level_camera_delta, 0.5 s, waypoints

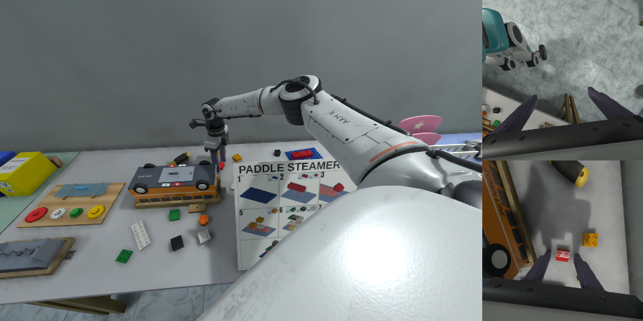R -92 512 525, 1 100 0, 29 0 96, 58. L -451 227 -211, 0 100 0, -78 0 -63, 128. Base. Head -39 43. Camera 531, 0 68 73, 100 0 0

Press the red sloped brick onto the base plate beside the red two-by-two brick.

R500500500500500500465 B500500500
